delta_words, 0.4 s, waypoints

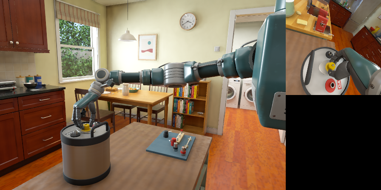R -235 275 730, 8 99 -12, -79 -1 -61, 23, tips 15 27 125, 24 64 126, 7 65 126, -10 40 66, -21 39 59. Base. Camera 1310, 0 19 98, 100 -2 0

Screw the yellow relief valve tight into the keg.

R right 0 cw 8 close 17t502516496i498491497m499492497r500500495l500500497 B500500500
